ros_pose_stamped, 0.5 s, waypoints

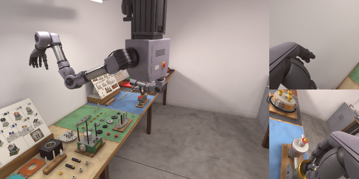R 358 -480 952, 0 1 -100, -35 -94 -1, 18, tips 14 28 125, 22 61 126, 5 61 124, -12 42 57, -28 39 52. L 593 425 1370, 0 0 -100, -100 0 0, 96, tips 15 12 123, 26 -105 124, 5 -106 125, -16 -106 122, -40 -102 103. Base. Camera -586 944 1618, 56 -75 -35, -80 -60 0
right_pose: {position: {x: 0.3583, y: -0.4801, z: 0.9522}, orientation: {x: -0.984, y: 0.179, z: -0.001, w: 0.003}}
right_gripper: {position: 0.0179}
right_thumb: {thumb_x: 0.0141, thumb_y: 0.0280, thumb_z: 0.1245}
right_index: {index_x: 0.0217, index_y: 0.0612, index_z: 0.1257}
right_middle: {middle_x: 0.0050, middle_y: 0.0606, middle_z: 0.1244}
right_ring: {ring_x: -0.0116, ring_y: 0.0418, ring_z: 0.0574}
right_little: {little_x: -0.0275, little_y: 0.0392, little_z: 0.0517}
left_pose: {position: {x: 0.5926, y: 0.4246, z: 1.3702}, orientation: {x: -0.707, y: 0.707, z: 0.000, w: 0.000}}
left_gripper: {position: 0.0960}
left_thumb: {thumb_x: 0.0150, thumb_y: 0.0120, thumb_z: 0.1231}
left_index: {index_x: 0.0259, index_y: -0.1054, index_z: 0.1244}
left_middle: {middle_x: 0.0050, middle_y: -0.1062, middle_z: 0.1253}
left_ring: {ring_x: -0.0161, ring_y: -0.1063, ring_z: 0.1217}
left_little: {little_x: -0.0397, little_y: -0.1020, little_z: 0.1032}
base: {forward: 0.0000, left: 0.0000, turn_left: 0.000}

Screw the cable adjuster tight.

right_pose: {position: {x: 0.3584, y: -0.4804, z: 0.9518}, orientation: {x: -0.948, y: -0.317, z: -0.001, w: 0.002}}
right_gripper: {position: 0.0217}
right_thumb: {thumb_x: 0.0151, thumb_y: 0.0280, thumb_z: 0.1245}
right_index: {index_x: 0.0217, index_y: 0.0652, index_z: 0.1257}
right_middle: {middle_x: 0.0050, middle_y: 0.0656, middle_z: 0.1254}
right_ring: {ring_x: -0.0115, ring_y: 0.0401, ring_z: 0.0648}
right_little: {little_x: -0.0273, little_y: 0.0373, little_z: 0.0588}
left_pose: {position: {x: 0.5925, y: 0.4245, z: 1.3700}, orientation: {x: -0.707, y: 0.707, z: 0.000, w: 0.000}}
base: {forward: 0.0002, left: 0.0001, turn_left: 0.001}
